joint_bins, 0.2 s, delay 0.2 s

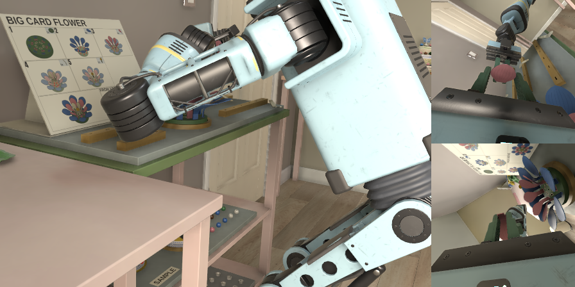R joints 87 64 -60 126 138 -23 47, 455 -95 1010, 21 97 -7, -28 -1 -96, 15. L joints 87 35 -61 135 -136 32 -49, 412 -61 1022, 28 -96 -8, -27 0 -96, 51. Torso joints 343. Base. Camera -214 1119 1085, 44 -86 -25, -88 -47 5

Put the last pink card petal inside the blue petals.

128 128 128 128 128 128 128 65 128 128 128 128 128 128 128 110 128 128 128 128
